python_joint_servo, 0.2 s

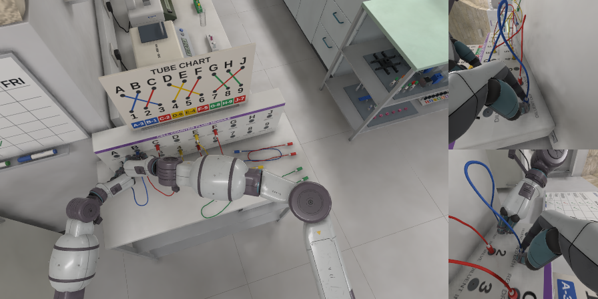R joints 141 9 -106 75 69 -24 -19, 949 249 1040, 80 5 -59, -2 100 5, 0, tips 23 43 153, 24 71 155, 9 55 79. L joints 93 53 -44 85 97 -45 -96, 953 331 949, 84 -3 -54, 0 100 -6, 0, tips 22 -45 153, 25 -71 156, 9 -56 79. Torso joints 305. Base. Camera 427 47 2002, 42 -13 -90, -29 -96 0
right.servo_j([2.460, 0.153, -1.846, 1.308, 1.205, -0.427, -0.326])
right.gripper.move(0.000)
right.move_thumb(0.023, 0.043, 0.153)
right.move_index(0.024, 0.071, 0.155)
right.move_middle(0.009, 0.055, 0.079)
left.servo_j([1.618, 0.922, -0.772, 1.479, 1.701, -0.782, -1.680])
left.gripper.move(0.000)
left.move_thumb(0.022, -0.045, 0.153)
left.move_index(0.025, -0.071, 0.156)
left.move_middle(0.009, -0.056, 0.079)
torso.move(0.305)
base.move(0.000, 0.000, 0.000)

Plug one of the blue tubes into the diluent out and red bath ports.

right.servo_j([2.455, 0.147, -1.851, 1.286, 1.223, -0.419, -0.349])
right.move_thumb(0.023, 0.062, 0.146)
right.move_index(0.028, 0.052, 0.148)
left.servo_j([1.622, 0.907, -0.773, 1.454, 1.702, -0.783, -1.695])
left.move_thumb(0.024, -0.065, 0.145)
left.move_index(0.028, -0.050, 0.148)
